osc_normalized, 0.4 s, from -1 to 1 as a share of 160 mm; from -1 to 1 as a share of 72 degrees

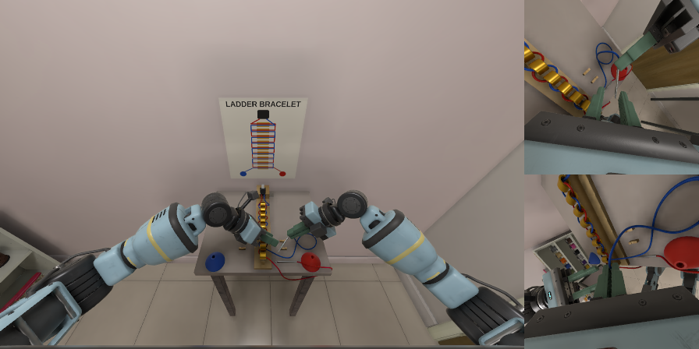R 446 -97 112, 0 70 -71, -23 -69 -68, 3. L 424 -29 116, 0 -71 -71, -81 -41 41, 26. Base. Head 0 40. Camera 137 0 621, 77 0 -64, 0 -100 0

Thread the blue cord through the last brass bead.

[-0.085, -0.036, -0.104, 0.001, 0.277, -0.280, 0.99, -0.077, 0.300, -0.115, -0.001, -0.204, -0.205, 0.52, 0.000, 0.000, 0.000, 0.000, 0.000]
